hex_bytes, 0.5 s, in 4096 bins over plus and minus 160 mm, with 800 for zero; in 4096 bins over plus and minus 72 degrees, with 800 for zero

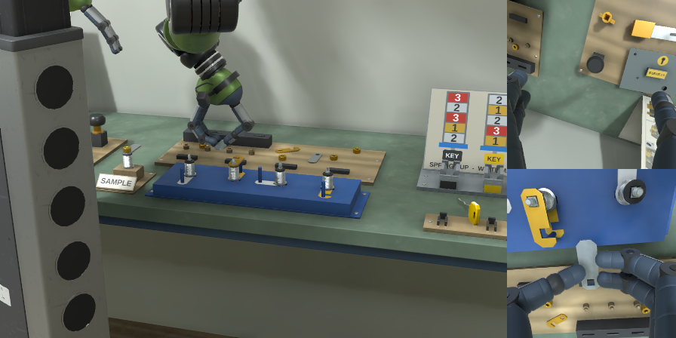R -71 489 1426, 1 100 1, -96 0 28, 9, tips 0 -14 129, 12 12 130, -12 12 131. L -369 337 1613, 14 99 -2, -98 15 10, 126, tips 0 75 145, 12 -74 147, -12 -74 147. Base. Camera 552, -1 35 94, 100 1 0

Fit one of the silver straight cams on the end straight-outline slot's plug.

AEA9AF81F7FF8007E0FFF800800800800800800800800800800800800800800800000800800800800800800800800800800800800
